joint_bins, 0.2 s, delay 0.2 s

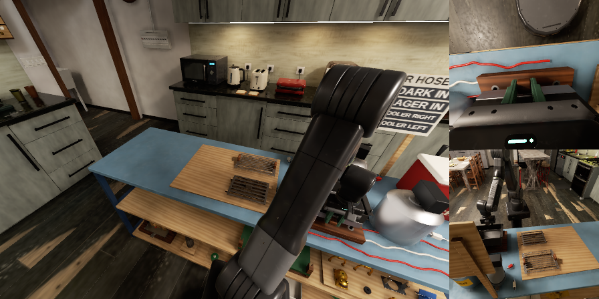R joints 33 36 99 0 45 -26, 387 -289 903, -1 0 -100, 12 99 0, 28. Torso joints 459. Base. Camera -84 20 1517, 79 20 -58, 25 -97 0

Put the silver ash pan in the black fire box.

128 128 128 128 128 128 138 128 128 128 128
